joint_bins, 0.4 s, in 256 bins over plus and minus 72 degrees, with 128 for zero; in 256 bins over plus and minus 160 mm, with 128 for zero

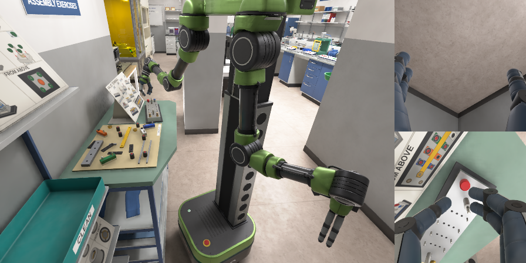R joints 82 35 73 40 -111 87, 225 -787 123, -2 -7 -100, -91 -41 5, 24, tips 0 -21 145, 12 20 146, -12 20 147. L joints 100 0 110 -44 -108 -94, -60 575 50, -4 6 -100, -95 -33 2, 126, tips 0 75 145, 12 -74 147, -12 -74 147. Torso joints 673. Base. Camera 543 725 649, -40 -77 -51, -89 45 2

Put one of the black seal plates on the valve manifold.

122 103 166 119 128 93 48 128 128 128 128 128 128 128 128 128 128 128 128 128 128 128 255 128 128 128 128 128 128 128 128 128 128 128 128 128
